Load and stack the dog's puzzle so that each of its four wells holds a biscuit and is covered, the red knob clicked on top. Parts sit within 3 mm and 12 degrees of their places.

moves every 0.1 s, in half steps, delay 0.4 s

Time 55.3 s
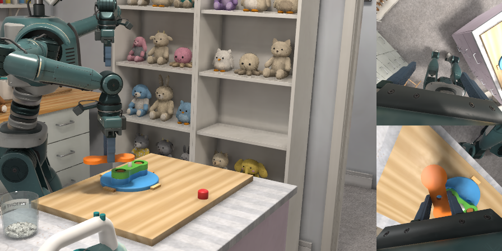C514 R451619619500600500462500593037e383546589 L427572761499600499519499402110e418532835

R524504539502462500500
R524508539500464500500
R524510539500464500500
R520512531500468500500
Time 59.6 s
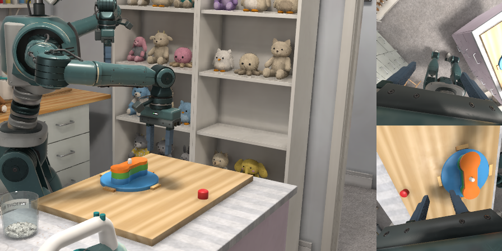C514 R487616625499600500414499550050e419554594 L427572761500600499519499402110e419532835

R568548464
R554542473498498498500
R535534482
R519520489
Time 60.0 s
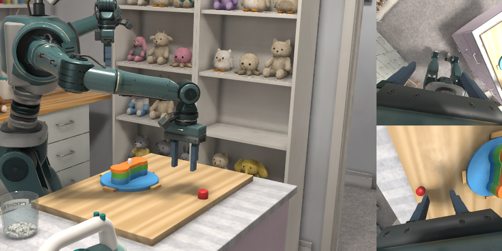C514 R505625617500600501413499549050e433557601 L427572761499600499519499402110e419532835

R508508494
hold
R500502500
hold
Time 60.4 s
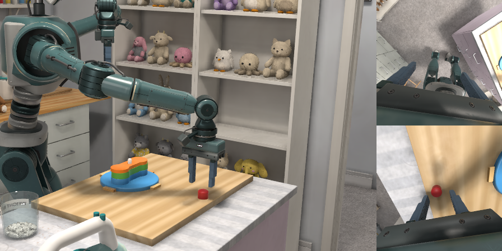C514 R516634611499600500412499548050e443562609 L427572761499600499519499402110e419532835

hold
hold
R498508498
R496516498
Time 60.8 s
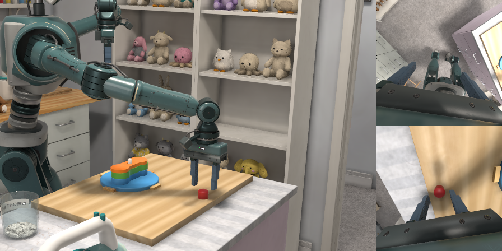C514 R517635610500600500412500548050e444563610 L427572761499600499519499402110e419532835

R498522498
R500522500500500500487
R500518500
R500512500
R500506500
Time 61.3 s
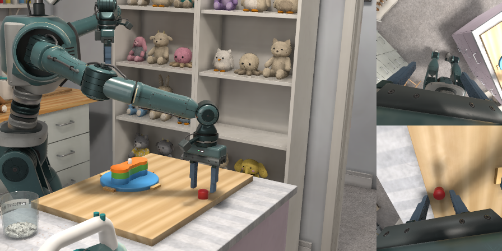C514 R517637610500600500412500548050e444563610 L427572761499600499519499402110e419532835

hold
hold
R500500500500500500463
hold
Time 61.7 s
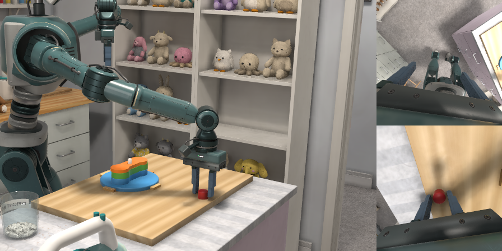C514 R517640610500600500412500548037e445565611 L427572761499600499519499402110e419532835

hold
hold
hold
hold
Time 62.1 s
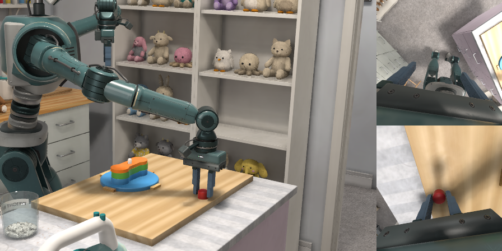C514 R517640610500600500412500548029e445565611 L427572761499600499519499402110e419532835

R494484504
R481468509
R455456522
R426454536
R409454545
R401458551
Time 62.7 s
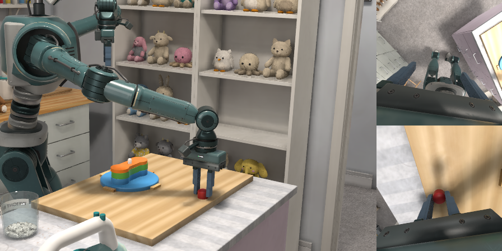C514 R517640610500600500412500548028e444565611 L427572761499600499519499402110e419532835

R399464553
R399468553
R397472553502500502500
R397474551
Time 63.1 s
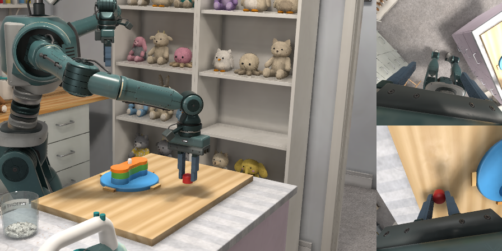C514 R503630617501600499412501548028e432559600 L427572761499600499519499402110e419532835

R403478549
R414482543
R434492533
R459500522
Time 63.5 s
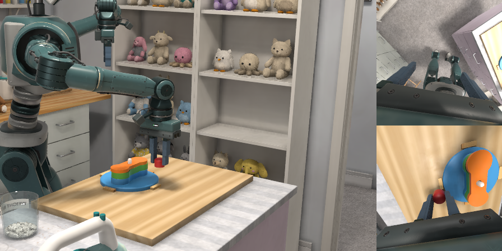C514 R482623628501600499412501548028e417554593 L427572761499600499519499402110e419532835

R481502511
R494502504
hold
hold
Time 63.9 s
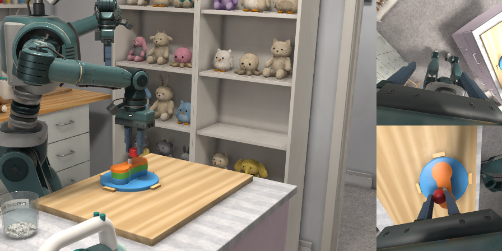C514 R465619637501600500412501548028e407551590 L427572761499600499519499402110e419532835

hold
R502504498
R502508498
R500512500
R500512500
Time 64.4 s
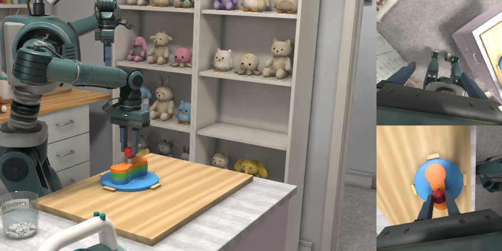C514 R462620638500600500412500548028e406551590 L427572761499600499519499402110e419532835

R500514500
R500516500
R500516500
R500514500
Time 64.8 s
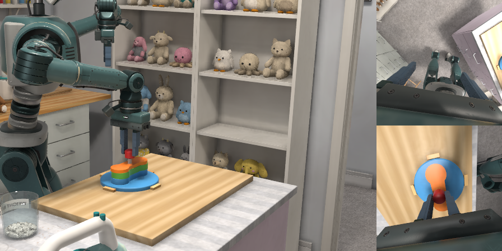C514 R462621638500600500412500548028e406551590 L427572761499600499519499402110e419532835

R500514500
R500514500
R500516500
R500522500
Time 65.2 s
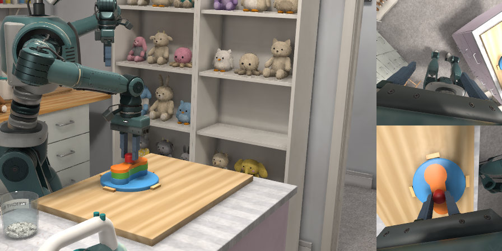C514 R462625638500600500412500548028e407551590 L427572761499600499519499402110e419532835

R500526498
R498530498
R498530498
hold
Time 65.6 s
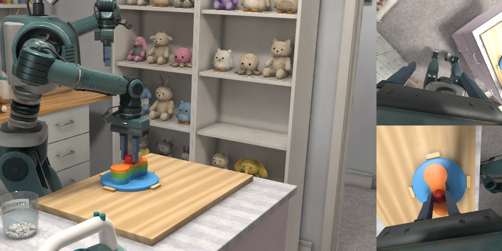C514 R462626638500600500412501548028e407551590 L426572761500600499519499402110e419532835

hold
hold
R498516498
R498508498
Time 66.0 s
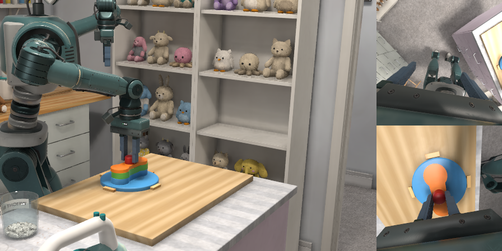C514 R462626638501600500412501548029e407551590 L426572761500600499519499402110e419532835

R498502498
R500498498
R500496498
hold
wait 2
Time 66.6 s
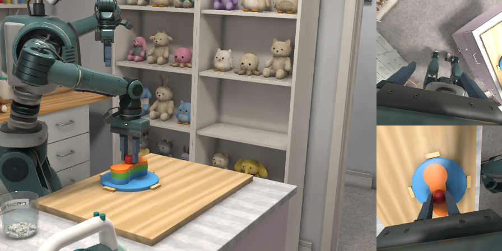C514 R462626638501600500412501548028e407551590 L427572761499600499519499402110e418532835

hold
R500498500500500502510
R500500500
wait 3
R498500502500500500540
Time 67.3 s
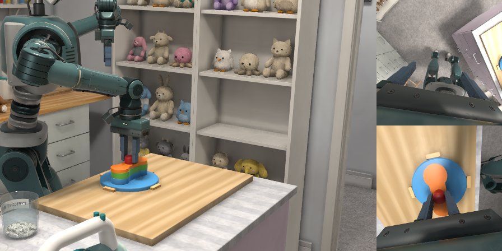C514 R462626638500600500412500548028e407551590 L427572761499600499519499402110e419532835

R498490502500500500540
R500476500500500500538
R502452500
R500434500e488498497
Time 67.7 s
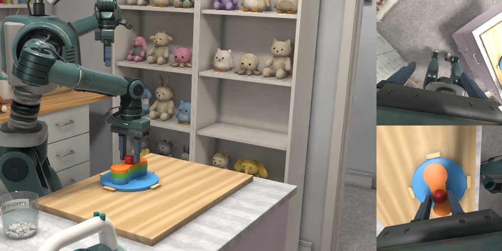C514 R462626638500600500412500548038e408551590 L427572761499600499519499402110e419532835

R500422500e486500495
R500424500e490500495
R500440500e498498498
R500460500
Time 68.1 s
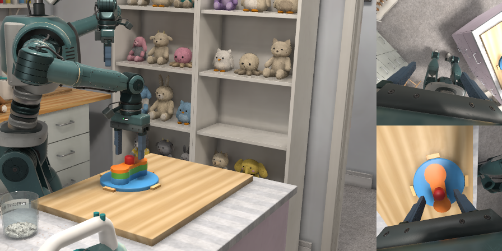C514 R462621638500600500412500548074e406551590 L427572761499600499519499402110e419532835

R500480500
hold
hold
hold
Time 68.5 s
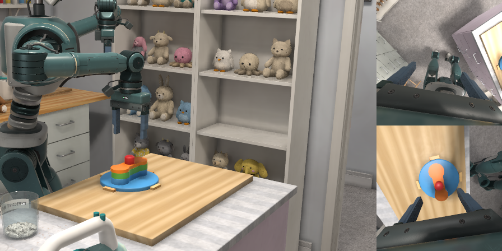C514 R462606638500600500412500548085e404550590 L427572761499600499519499402110e418532835

hold
hold
hold
hold
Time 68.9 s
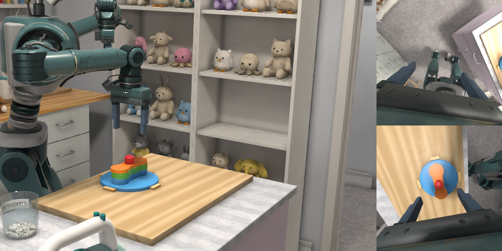C514 R462603638500600500412500548085e404550590 L427572761499600499519499402110e418532835

hold
hold
hold
hold
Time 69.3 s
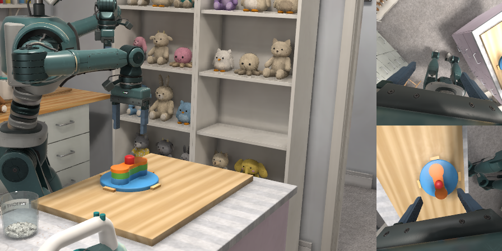C514 R462603638500600500412500548085e404550590 L427572761499600499519499402110e418532835

hold
hold
hold
hold
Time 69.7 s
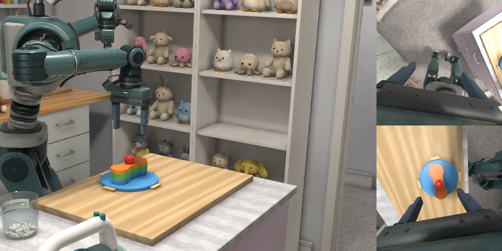C514 R462603638500600500412500548085e404550590 L427572761499600499519499402110e418532835

done
